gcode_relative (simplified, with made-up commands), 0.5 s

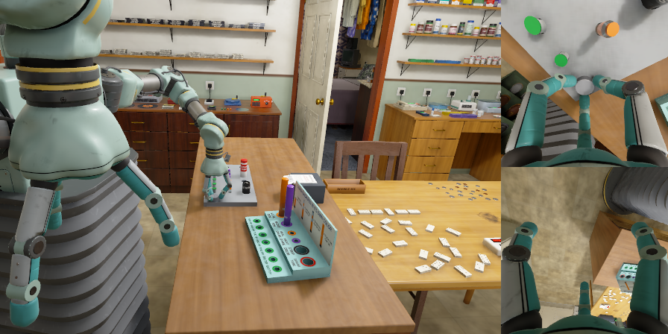R 379 -358 381, 0 0 -100, 0 100 0, 142, tips 0 -82 147, 71 41 147, -71 41 147. L 292 449 33, 0 0 -100, 98 21 0, 30, tips 0 23 146, 20 -11 145, -20 -11 145. Base. Camera 579 -617 592, -14 92 -37, 98 17 4

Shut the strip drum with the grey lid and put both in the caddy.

T2 G91 G1 X0.0 Y0.0 Z0.0 A0.0 B0.0 C0.0 S9.4
T2 M100 (thumb) 0.0 -17.7 -10.4
T2 M100 (index) -23.3 13.3 -15.5
T2 M100 (middle) 23.2 12.9 -15.1
